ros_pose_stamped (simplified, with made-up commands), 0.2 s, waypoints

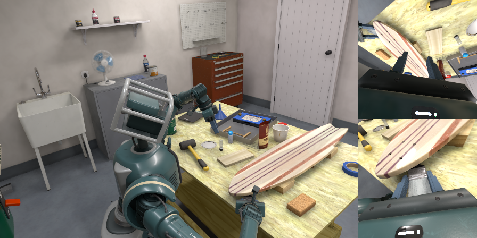R 451 -32 18, 28 84 -47, 95 -32 0, 49. L 367 228 266, 35 -5 -93, 17 99 1, 49. Base. Camera 138 -838 794, 4 92 -39, 99 -8 -8
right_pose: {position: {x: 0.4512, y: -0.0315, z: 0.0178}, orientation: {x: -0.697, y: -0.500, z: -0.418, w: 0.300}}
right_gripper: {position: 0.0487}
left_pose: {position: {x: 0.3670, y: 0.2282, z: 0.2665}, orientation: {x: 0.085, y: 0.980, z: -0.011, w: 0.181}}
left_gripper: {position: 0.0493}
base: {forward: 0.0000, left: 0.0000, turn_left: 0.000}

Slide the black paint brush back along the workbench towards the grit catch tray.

right_pose: {position: {x: 0.4358, y: -0.0170, z: 0.0168}, orientation: {x: -0.707, y: -0.485, z: -0.421, w: 0.295}}
right_gripper: {position: 0.0418}
left_pose: {position: {x: 0.3673, y: 0.2282, z: 0.2663}, orientation: {x: 0.086, y: 0.980, z: -0.012, w: 0.180}}
base: {forward: 0.0001, left: -0.0004, turn_left: 0.000}
